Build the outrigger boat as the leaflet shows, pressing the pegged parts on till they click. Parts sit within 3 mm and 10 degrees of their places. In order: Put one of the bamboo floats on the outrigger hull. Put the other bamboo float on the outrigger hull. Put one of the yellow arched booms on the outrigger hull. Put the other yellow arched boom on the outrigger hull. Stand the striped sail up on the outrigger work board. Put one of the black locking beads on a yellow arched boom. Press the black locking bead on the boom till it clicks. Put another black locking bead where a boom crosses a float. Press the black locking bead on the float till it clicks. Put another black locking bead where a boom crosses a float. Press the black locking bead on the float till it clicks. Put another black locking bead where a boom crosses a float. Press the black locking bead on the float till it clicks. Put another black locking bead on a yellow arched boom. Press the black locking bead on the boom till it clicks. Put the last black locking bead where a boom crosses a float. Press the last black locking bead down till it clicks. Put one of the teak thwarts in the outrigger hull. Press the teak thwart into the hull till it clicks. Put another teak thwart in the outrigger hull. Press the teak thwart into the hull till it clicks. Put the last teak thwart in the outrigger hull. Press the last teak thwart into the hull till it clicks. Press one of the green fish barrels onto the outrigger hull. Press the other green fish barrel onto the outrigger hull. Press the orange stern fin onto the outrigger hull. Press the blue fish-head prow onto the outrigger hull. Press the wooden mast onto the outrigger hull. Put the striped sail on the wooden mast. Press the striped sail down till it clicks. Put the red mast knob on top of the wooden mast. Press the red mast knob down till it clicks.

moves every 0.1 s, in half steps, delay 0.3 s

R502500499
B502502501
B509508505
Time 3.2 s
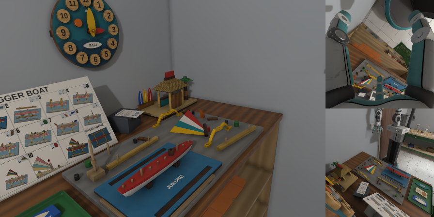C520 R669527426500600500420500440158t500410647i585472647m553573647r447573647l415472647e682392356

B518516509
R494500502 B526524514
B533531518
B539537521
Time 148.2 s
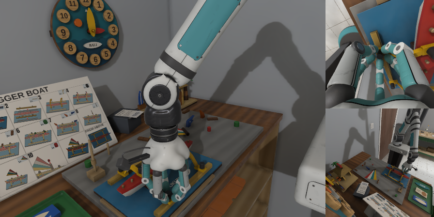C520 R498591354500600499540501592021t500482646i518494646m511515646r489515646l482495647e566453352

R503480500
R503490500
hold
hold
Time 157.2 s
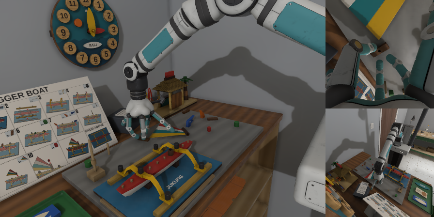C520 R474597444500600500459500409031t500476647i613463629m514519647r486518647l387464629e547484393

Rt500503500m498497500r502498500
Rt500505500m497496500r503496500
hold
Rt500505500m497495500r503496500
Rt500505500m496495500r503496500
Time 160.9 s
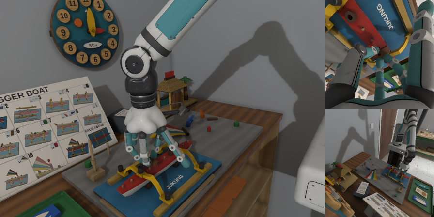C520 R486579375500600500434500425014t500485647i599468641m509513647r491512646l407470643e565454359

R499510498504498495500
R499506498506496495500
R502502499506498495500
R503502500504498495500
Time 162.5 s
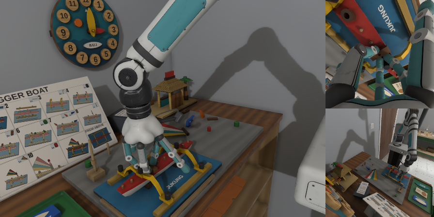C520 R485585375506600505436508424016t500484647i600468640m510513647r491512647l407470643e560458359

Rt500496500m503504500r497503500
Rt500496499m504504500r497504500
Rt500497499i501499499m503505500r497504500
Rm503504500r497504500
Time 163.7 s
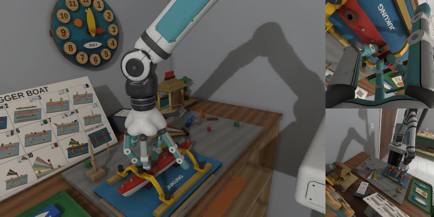C520 R486581375500600501436500423028t500480647i596469643m514519647r487518646l406470643e564455359

Rt500505500m497496500r503495500
Rt500505500r503495500
Rt500505500m497496500r504495499
Rt500505500m497496500r504495499
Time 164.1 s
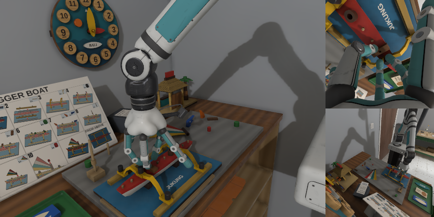C520 R486581375500600500436500423025t500480647i605466636m512517647r488517647l391465633e564455359

Rt500505500m497496500r504495500
Rt500505500m497496500r503496500
Rt500505500m497495500r503496500
Rt500505500m496495500r505494502
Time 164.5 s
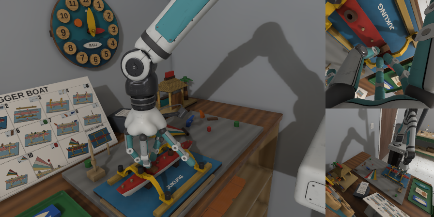C520 R486581375500600500436500423012t500487647i611464631m509513647r492511647l388464629e564455359

Rt500505500m495494501
R503502500t500503498m494493500r506494499
R503510500t500515491i499500500m490488490r513484490l503501503
R503516500t500518488i496501504m487486486r515482488l506502505
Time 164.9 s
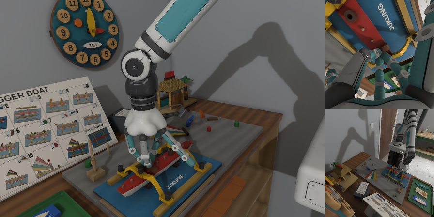C520 R486581375500600500436500423002t500493647i611464631m507508648r494507649l387464629e564455359

R503520500t500515491i491503507m489490489r513486491
R506526501t500507495i491503507m493495494r507493495l506502505
R506532501t500503498i494502505m495498497r504498498l506502505
R506536501i495502503m495498497l506502505
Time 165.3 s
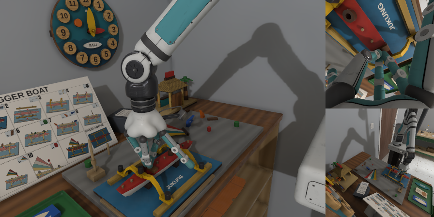C520 R485582375499600500436500423000t500495646i609464633m507504648r495503650l390464631e563455360

Rt500516490i501500499m489490491r511489492l506502504
Rt500528478i503499497m481480480r519478480
Rt500536468i505498496m477474472r524471471l504501502
Ri504499497r524471471l506502503
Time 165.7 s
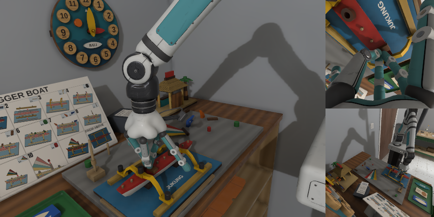C520 R485583375498600501436499423000t500493647i601467639m508504647r496502649l397467637e563455360

R508524501t500533472i504499497m480478476r521474476l504501502
R508504501t500517486i507498495m489491488r512487487l496498497
R508482501t500494498i513496490m502509499r497507497l486495491
R507458502t500484501i511496491m508516502r491516498l486495490
R510446520499504498500t500483502i506498495m506514501r495510496l489497492
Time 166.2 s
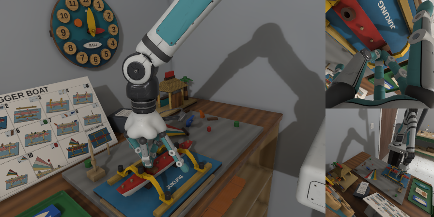C520 R485583375498600501436499423000t500494646i598468641m507501646r497501649l404469642e563456360

R519456556500510500500i504499497m504511502r493512500l495499495
R525474586500516500500i504499497l496499496
R529488601500524500500t500499500l496499496
R531496604500528500500i503499497
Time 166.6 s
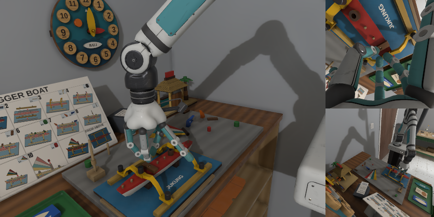C520 R486576377500600500435500424017t500482646i608465634m512513646r491511646l392465633e567453359

R533498603500532500500i503499497r499501500l496499496
R531498604502536499500
R531498604502538499500l496498496
R531500604500538500500
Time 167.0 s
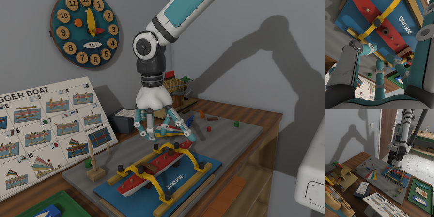C520 R492573397500600500423499436028t500477647i610464632m513518647r487518647l390465632e571453366

R531498604501540502500
R532500606502542499500l498499498
R532500606502542499500
R530500605502544499500l499500499
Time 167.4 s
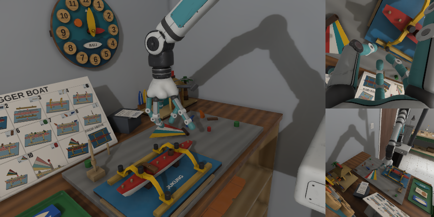C520 R498573420500600499408499460029t500477647i611464631m513518647r487518647l389464631e571455375

R531498604501544502500
R531498604501542502500
R531498604502542499500
R531498604502542499500
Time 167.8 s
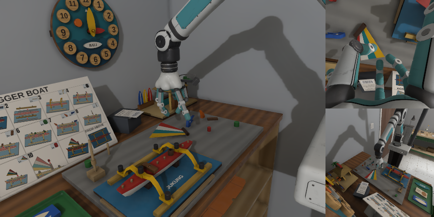C520 R505573444500600499400500492029t500477647i611464631m513518647r487518647l387463629e570459385

R530498603501540502500
R530498603501538502500
R531500604502536499500
R531500604502534499500
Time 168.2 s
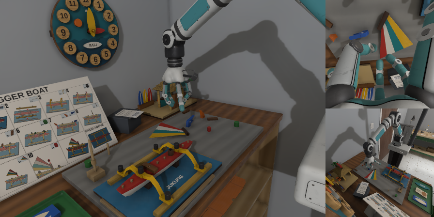C520 R511573467500600500403500524029t500477647i611464631m513518647r487518647l389464631e570466397

R530500603501532502500
R529502601501528502500
R527508595502522499500
R523524580502516499500
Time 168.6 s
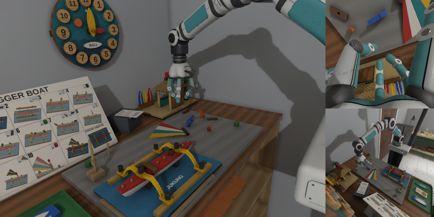C520 R518573490500600499414501550029t500477647i611464631m513518647r487518647l389464631e570477410

R515556546501508502500
R506578515
R500570500503500500500
R500548497
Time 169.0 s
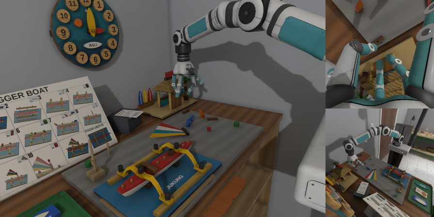C520 R523576511500600499424501565029t500477647i611464631m513518647r487518647l389464631e571496422

R500520497
hold
hold
hold
